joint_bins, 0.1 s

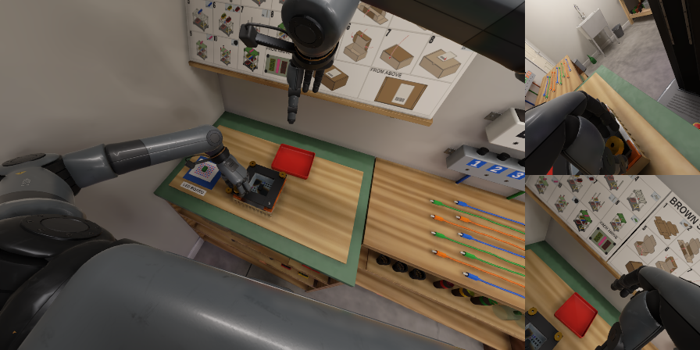R joints 96 44 -62 101 -111 94 -105, 502 50 454, 0 0 -100, 100 0 0, 96, tips 17 -13 122, 29 106 123, 6 107 125, -18 107 121. L joints 26 67 -46 110 101 -66 -76, 428 208 105, 0 0 -100, 31 95 0, 35, tips 16 -21 123, 26 -72 125, 6 -73 124, -13 -40 67. Torso joints 771. Base. Head 16 56. Camera 118 20 714, 54 15 -83, 28 -96 0

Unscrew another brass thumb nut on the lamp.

128 128 128 128 128 128 128 255 128 128 128 128 128 128 128 128 128 128 128 128 139 118 120 118 125 103 98 94 128 128 128 128 128 128 128 128 128 128 128 128 128 128 128 128 128 128
